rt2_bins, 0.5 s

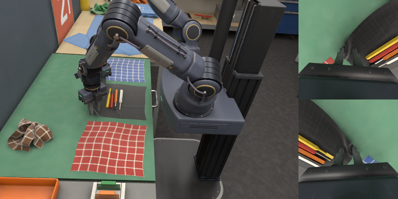R 468 -113 753, 0 0 -100, 71 -71 0, 24. L 470 84 753, 0 0 -100, -71 -70 0, 22. Base. Camera 294 875 1443, -6 -79 -61, -100 2 7

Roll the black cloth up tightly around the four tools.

0 128 128 128 128 128 128 201 128 128 128 128 127 127 191 128 128 128
